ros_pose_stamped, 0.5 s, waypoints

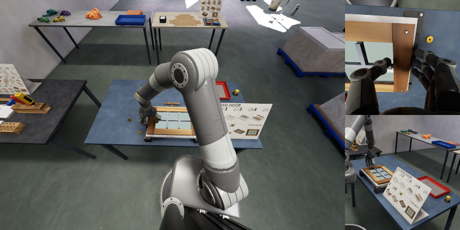R 406 414 924, 1 1 -100, -16 99 0, 57, tips 0 -42 175, 30 39 178, 0 38 178, -30 39 178. Base. Head 11 57. Camera 9 170 1680, 53 11 -84, 19 -98 0
pose: {position: {x: 0.4058, y: 0.4138, z: 0.9244}, orientation: {x: -0.081, y: 0.997, z: 0.003, w: 0.006}}
gripper: {position: 0.0572}
thumb: {thumb_x: 0.0000, thumb_y: -0.0420, thumb_z: 0.1754}
index: {index_x: 0.0303, index_y: 0.0385, index_z: 0.1785}
middle: {middle_x: 0.0000, middle_y: 0.0385, middle_z: 0.1779}
ring: {ring_x: -0.0303, ring_y: 0.0386, ring_z: 0.1778}
base: {forward: 0.0000, left: 0.0000, turn_left: 0.000}
head: {pan: 0.194, tilt: 0.996}

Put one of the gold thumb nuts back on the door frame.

pose: {position: {x: 0.4065, y: 0.4143, z: 0.9354}, orientation: {x: -0.081, y: 0.997, z: 0.001, w: 0.006}}
gripper: {position: 0.0675}
thumb: {thumb_x: 0.0000, thumb_y: -0.0463, thumb_z: 0.1753}
index: {index_x: 0.0303, index_y: 0.0437, index_z: 0.1775}
middle: {middle_x: 0.0000, middle_y: 0.0443, middle_z: 0.1779}
ring: {ring_x: -0.0303, ring_y: 0.0445, ring_z: 0.1777}
head: {pan: 0.193, tilt: 0.996}
